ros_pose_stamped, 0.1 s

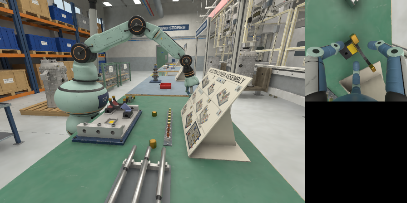R 697 64 862, 31 6 -95, 64 -75 17, 60, tips 0 -38 147, 32 19 146, -33 19 147. Base. Camera 543 -886 1120, -14 95 -29, 99 14 -2
pose: {position: {x: 0.6973, y: 0.0641, z: 0.8624}, orientation: {x: 0.922, y: 0.353, z: 0.159, w: 0.029}}
gripper: {position: 0.0596}
thumb: {thumb_x: 0.0000, thumb_y: -0.0380, thumb_z: 0.1467}
index: {index_x: 0.0324, index_y: 0.0187, index_z: 0.1464}
middle: {middle_x: -0.0327, middle_y: 0.0192, middle_z: 0.1466}
base: {forward: 0.0000, left: 0.0000, turn_left: 0.000}

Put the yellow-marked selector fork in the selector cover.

pose: {position: {x: 0.6973, y: 0.0641, z: 0.8434}, orientation: {x: 0.921, y: 0.353, z: 0.160, w: 0.029}}
gripper: {position: 0.0594}
thumb: {thumb_x: 0.0000, thumb_y: -0.0377, thumb_z: 0.1467}
index: {index_x: 0.0326, index_y: 0.0187, index_z: 0.1463}
middle: {middle_x: -0.0325, middle_y: 0.0195, middle_z: 0.1465}
base: {forward: -0.0002, left: 0.0002, turn_left: 0.000}
